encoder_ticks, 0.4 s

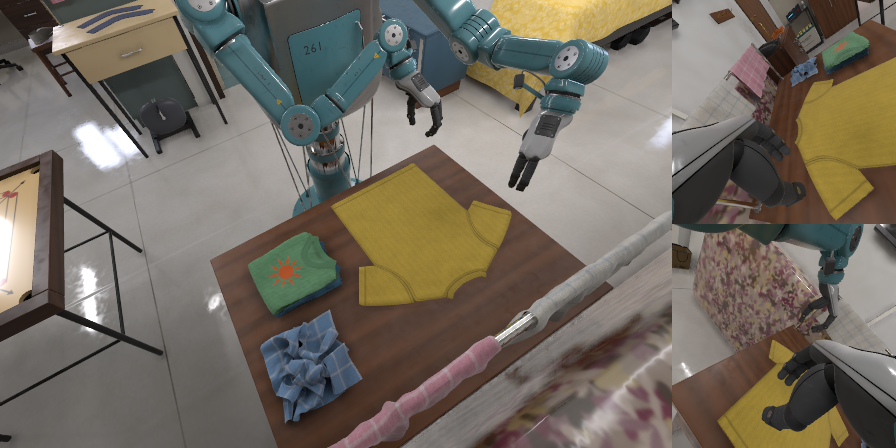R joints 44 -11 -74 104 -1 -108 65, 352 134 892, 0 0 -100, 98 20 0, 44, tips 15 17 124, 21 76 126, 4 76 126. L joints 57 17 -22 63 56 -81 -47, 615 184 892, 0 0 -100, -50 87 0, 44, tips 15 -17 124, 21 -76 125, 4 -76 125. Torso joints 303. Base. Camera 859 -356 1430, -55 21 -81, 51 85 -12
2545,1922,1201,3226,2032,822,2786,44,15,17,124,21,76,126,4,76,126,2694,2245,1801,2765,2689,1121,1509,44,15,-17,124,21,-76,125,4,-76,125,303,0,0,2048

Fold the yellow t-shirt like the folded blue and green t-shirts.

2628,1937,1144,3232,2118,817,2877,44,15,17,125,21,75,125,4,77,126,2691,2253,1802,2793,2691,1118,1521,44,15,-17,124,21,-76,125,4,-77,125,281,0,0,2048
